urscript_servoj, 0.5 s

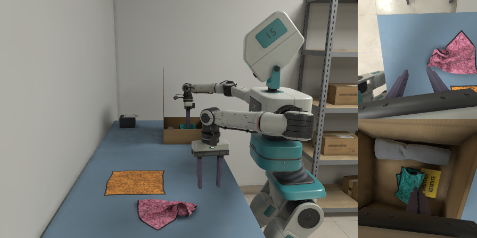R joints 104 72 -114 45 -71 91 -30, 416 -644 57, 0 17 -98, 2 -98 -17, 3. L joints 127 69 -124 117 -78 86 141, 388 334 98, 0 0 -100, 99 14 0, 60. Torso joints 303. Base. Camera 528 1413 611, -2 -97 -24, -100 2 0
servoj([1.8218, 1.2523, -1.9852, 0.7817, -1.2391, 1.5907, -0.5164]) # right
rq_move(249) # right
servoj([2.2180, 1.2082, -2.1590, 2.0364, -1.3662, 1.4995, 2.4684]) # left
rq_move(136) # left
set_torso([0.303])
set_base([0.000, 0.000, 0.0000])

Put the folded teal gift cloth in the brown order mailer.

servoj([1.7865, 1.2265, -1.9881, 0.7045, -1.2716, 1.5390, -0.5720]) # right
rq_move(254) # right
set_base([0.000, 0.000, -0.0002])
